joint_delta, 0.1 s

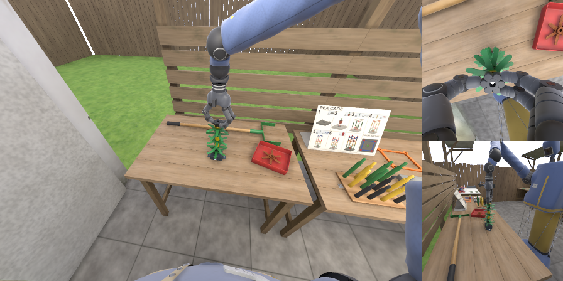R joints 130 15 -129 107 -54 30 -65, 721 -23 259, -1 -1 -100, -46 -89 1, 33, tips 0 -32 160, 15 23 159, -15 24 159. Torso joints 628. Base. Head 1 43. Camera 140 -2 689, 73 2 -69, 2 -100 0

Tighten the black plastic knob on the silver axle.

R480516530497467490748485t500514493i500491497m500491497 B500500500 E499500
